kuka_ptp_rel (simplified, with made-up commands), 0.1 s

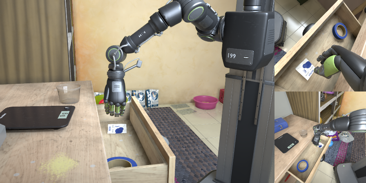R joints 117 -13 -40 88 -116 52 72, 478 -291 110, -30 -43 -85, 56 65 -52, 20, tips 16 32 113, 25 67 113, 6 69 114, -11 69 112, -28 71 99. Torso joints 673. Camera 1149 438 473, -70 -66 -28, -69 73 0

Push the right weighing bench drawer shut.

PTP_REL {A1 3.34, A2 2.05, A3 1.02, A4 3.35, A5 2.61, A6 -0.43, A7 -5.72}
GRIP(20.8)
